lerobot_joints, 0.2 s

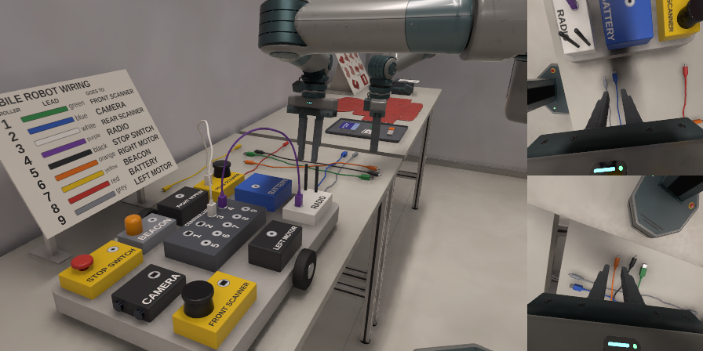R joints 78 39 -100 114 74 -78 55, 522 -175 82, 0 0 -100, -38 92 0, 28. L joints 90 27 -108 102 86 -81 -3, 576 146 127, -4 15 -99, 98 20 0, 28. Torso joints 825. Base. Camera -22 1100 542, 57 -72 -39, -78 -62 0
{"right_j1.pos": 78.3, "right_j2.pos": 39.4, "right_j3.pos": -100.4, "right_j4.pos": 114.0, "right_j5.pos": 73.9, "right_j6.pos": -77.8, "right_j7.pos": 54.6, "right_grip.pos": 22, "left_j1.pos": 89.8, "left_j2.pos": 27.3, "left_j3.pos": -107.8, "left_j4.pos": 101.6, "left_j5.pos": 85.6, "left_j6.pos": -81.4, "left_j7.pos": -3.2, "left_grip.pos": 22, "t1.pos": 825.1, "forward.pos": 0.0, "left.pos": 0.0, "turn_left.pos": 0.0}

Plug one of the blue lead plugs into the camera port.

{"right_j1.pos": 77.4, "right_j2.pos": 39.0, "right_j3.pos": -100.3, "right_j4.pos": 114.3, "right_j5.pos": 73.1, "right_j6.pos": -77.9, "right_j7.pos": 59.9, "right_grip.pos": 22, "left_j1.pos": 90.1, "left_j2.pos": 27.3, "left_j3.pos": -109.0, "left_j4.pos": 101.5, "left_j5.pos": 85.2, "left_j6.pos": -81.2, "left_j7.pos": -4.7, "left_grip.pos": 22, "t1.pos": 824.2, "forward.pos": 0.0, "left.pos": 0.0, "turn_left.pos": 0.0}
